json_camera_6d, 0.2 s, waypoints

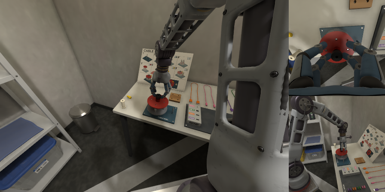R 90 -15 628, -1 78 63, 92 25 -30, 48, tips 18 -32 146, 18 32 146, -18 21 148, -18 -22 148. Base. Head -10 39. Camera 514, 0 -78 -63
{"arm": {"position": [0.090, -0.015, 0.628], "rotation": [0.389, -0.574, 0.720, 0.921, 0.248, -0.300], "gripper": 0.048, "thumb": [0.018, -0.032, 0.146], "index": [0.018, 0.032, 0.146], "middle": [-0.018, 0.021, 0.148], "ring": [-0.018, -0.022, 0.148]}, "base": [0.000, 0.000, 0.000], "head": [-0.174, 0.677]}

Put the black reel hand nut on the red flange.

{"arm": {"position": [0.097, -0.011, 0.624], "rotation": [0.798, -0.375, 0.472, 0.603, 0.503, -0.619], "gripper": 0.048, "thumb": [0.018, -0.032, 0.146], "index": [0.018, 0.032, 0.146], "middle": [-0.018, 0.003, 0.141], "ring": [-0.018, -0.001, 0.140]}, "base": [0.000, 0.000, 0.000], "head": [-0.174, 0.677]}
